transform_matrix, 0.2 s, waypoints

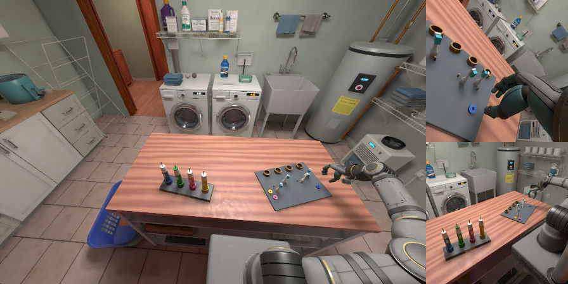R 468 -372 111, 0 0 -100, 99 15 0, 29, tips 12 18 105, 20 60 106, 5 60 106. Base. Camera 22 165 725, 73 6 -68, 9 -100 0
matrix: -0.146 0.989 0.002 0.468 0.989 0.146 0.003 -0.372 0.002 0.002 -1.000 0.111; gripper: 0.029; thumb: 0.012 0.018 0.105; index: 0.020 0.060 0.106; middle: 0.005 0.060 0.106
base: 0.000 0.000 0.000

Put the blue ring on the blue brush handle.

matrix: -0.147 0.989 0.002 0.469 0.989 0.147 0.003 -0.371 0.002 0.002 -1.000 0.099; thumb: 0.013 0.018 0.105; index: 0.020 0.060 0.105
